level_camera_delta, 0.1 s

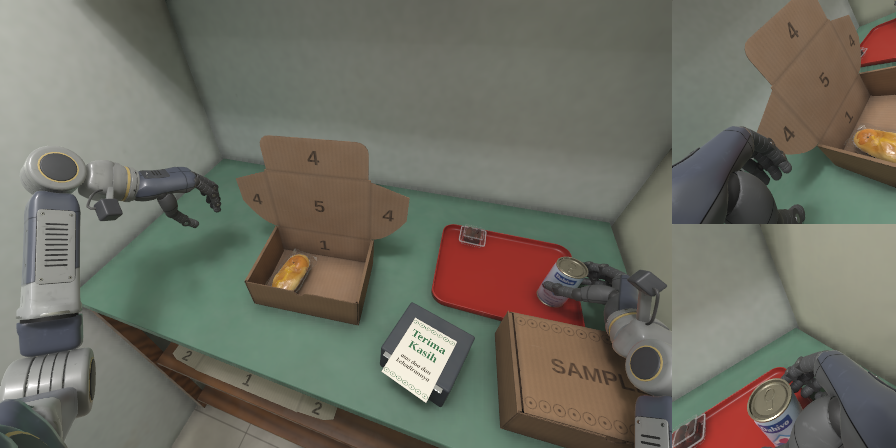R 409 513 359, -35 53 77, 91 0 42, 69, tips 15 5 125, 21 89 126, 4 89 125, -12 90 122, -27 88 109. L -295 410 475, 19 97 16, -74 25 -63, 36, tips 15 -21 124, 21 -72 126, 4 -72 126, -13 -73 121, -27 -75 109. Base. Camera 1411, -4 69 72, 100 6 0

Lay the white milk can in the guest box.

R500500500500500500494t500504500i500495500m500495500r500495500l499497500 L500500500500500500501t500500500i500500500m500500500r500501500l500501500
